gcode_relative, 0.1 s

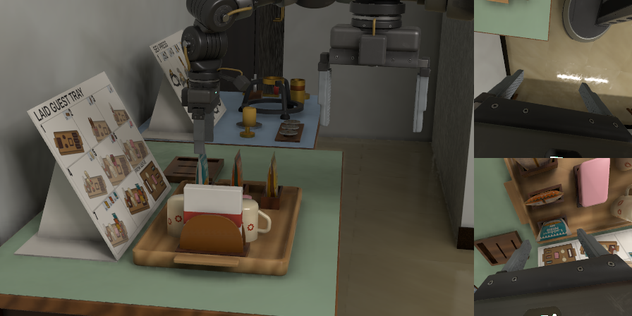R 661 -234 138, 0 0 -100, 5 100 0, 91. L 361 321 323, 0 0 -100, -99 15 0, 110. Base. Camera 439 1334 546, 9 -96 -27, -99 -10 2

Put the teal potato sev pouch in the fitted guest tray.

T1 G91 G1 X-15.3 Y-0.6 Z18.0 A0.0 B0.0 C0.0 S91.3
